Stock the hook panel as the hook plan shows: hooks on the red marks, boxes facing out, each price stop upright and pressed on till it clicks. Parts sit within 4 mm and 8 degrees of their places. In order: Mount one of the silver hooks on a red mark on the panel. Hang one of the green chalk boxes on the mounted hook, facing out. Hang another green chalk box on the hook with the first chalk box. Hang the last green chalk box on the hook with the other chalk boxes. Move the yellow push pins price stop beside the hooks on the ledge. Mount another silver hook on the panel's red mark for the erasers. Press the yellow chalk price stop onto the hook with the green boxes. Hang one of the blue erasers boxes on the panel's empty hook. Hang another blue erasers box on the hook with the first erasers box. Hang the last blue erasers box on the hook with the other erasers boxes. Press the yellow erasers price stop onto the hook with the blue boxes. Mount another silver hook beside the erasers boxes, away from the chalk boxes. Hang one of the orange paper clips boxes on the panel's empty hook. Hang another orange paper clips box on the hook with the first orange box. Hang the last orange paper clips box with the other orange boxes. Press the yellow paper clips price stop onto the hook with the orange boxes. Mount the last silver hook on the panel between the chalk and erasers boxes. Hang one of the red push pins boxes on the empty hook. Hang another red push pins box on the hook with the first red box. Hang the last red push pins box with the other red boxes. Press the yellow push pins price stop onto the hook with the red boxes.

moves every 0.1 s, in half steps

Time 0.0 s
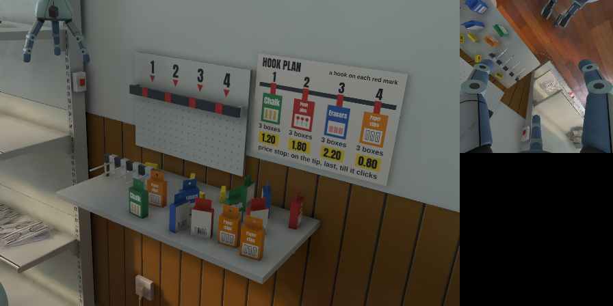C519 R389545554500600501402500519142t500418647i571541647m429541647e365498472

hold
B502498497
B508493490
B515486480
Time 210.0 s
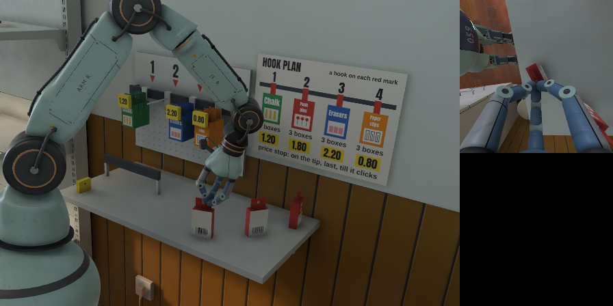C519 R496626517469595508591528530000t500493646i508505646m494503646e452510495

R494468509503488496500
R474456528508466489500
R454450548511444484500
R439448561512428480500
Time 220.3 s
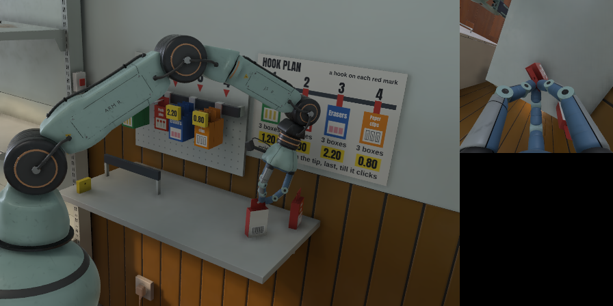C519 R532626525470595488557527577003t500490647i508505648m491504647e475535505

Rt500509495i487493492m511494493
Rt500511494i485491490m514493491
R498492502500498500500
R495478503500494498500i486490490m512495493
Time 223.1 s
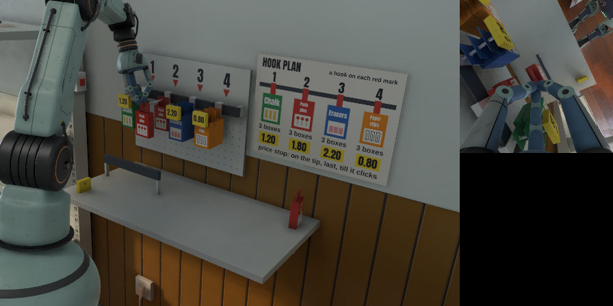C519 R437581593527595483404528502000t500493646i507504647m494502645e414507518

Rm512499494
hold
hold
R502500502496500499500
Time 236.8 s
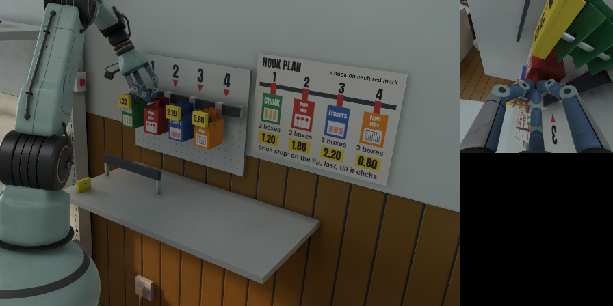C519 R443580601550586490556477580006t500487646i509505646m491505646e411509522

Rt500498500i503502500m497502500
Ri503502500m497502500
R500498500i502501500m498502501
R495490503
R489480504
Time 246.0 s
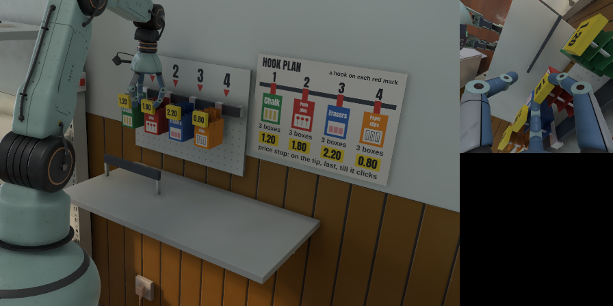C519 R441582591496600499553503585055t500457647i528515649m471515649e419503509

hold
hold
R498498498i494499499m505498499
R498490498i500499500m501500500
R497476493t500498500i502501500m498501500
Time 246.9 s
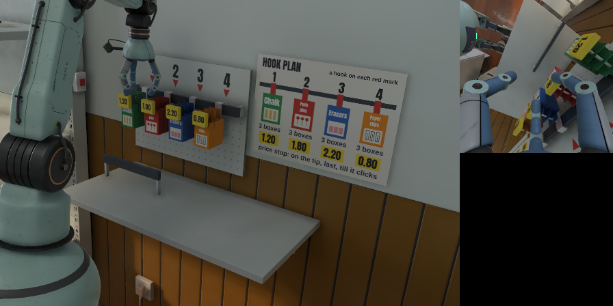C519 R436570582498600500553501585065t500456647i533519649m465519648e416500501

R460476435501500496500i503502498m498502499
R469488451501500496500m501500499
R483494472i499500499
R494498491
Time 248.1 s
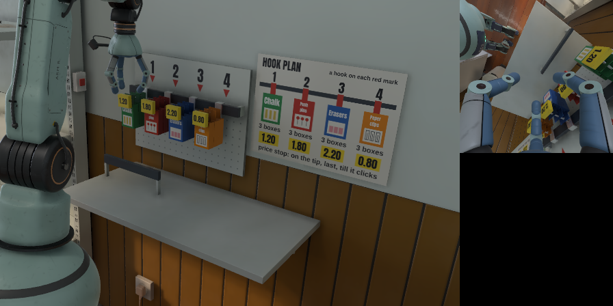C519 R430568573500600500553500585062t500461647i534520647m466519647e412496489

done
